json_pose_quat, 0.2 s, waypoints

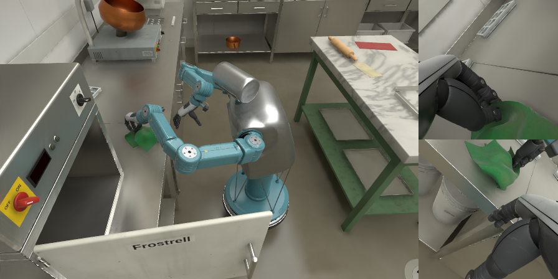R 440 23 923, -10 0 -99, 99 0 -10, 96, tips 15 -12 123, 21 106 124, 4 106 125. L 711 46 926, 22 -10 -97, -87 43 -24, 0, tips 13 -35 124, 23 -47 124, 6 -51 125. Camera 365 986 1749, -2 -72 -70, -100 4 -1
{"right": {"position": [0.440, 0.023, 0.923], "rotation": [0.035, -0.707, -0.706, 0.037], "gripper": 0.096, "thumb": [0.015, -0.012, 0.123], "index": [0.021, 0.106, 0.124], "middle": [0.004, 0.106, 0.125]}, "left": {"position": [0.711, 0.046, 0.926], "rotation": [0.066, -0.526, 0.842, -0.104], "gripper": 0.000, "thumb": [0.013, -0.035, 0.124], "index": [0.023, -0.047, 0.124], "middle": [0.006, -0.051, 0.125]}}

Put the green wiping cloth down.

{"left": {"position": [0.711, 0.046, 0.934], "gripper": 0.031, "thumb": [0.015, -0.022, 0.124], "index": [0.022, -0.070, 0.125], "middle": [0.005, -0.073, 0.125]}}
